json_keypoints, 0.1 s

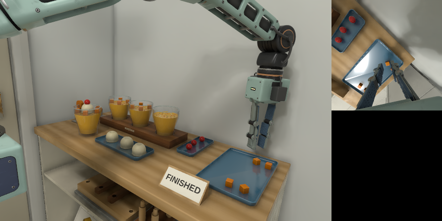R 623 -310 75, 0 0 -100, 85 -53 0, 26. Base. Camera -2 -446 298, 77 59 -25, 62 -78 6
{"arm": {"points": [622.1, -310.4, 194.6, 603.0, -297.8, 74.6, 642.1, -322.1, 74.6]}, "base": [0.0, 0.0, 0.000]}

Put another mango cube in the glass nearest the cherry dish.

{"arm": {"points": [622.5, -309.3, 191.4, 603.6, -297.0, 71.3, 642.6, -321.3, 71.4]}, "base": [0.0, -0.1, 0.000]}
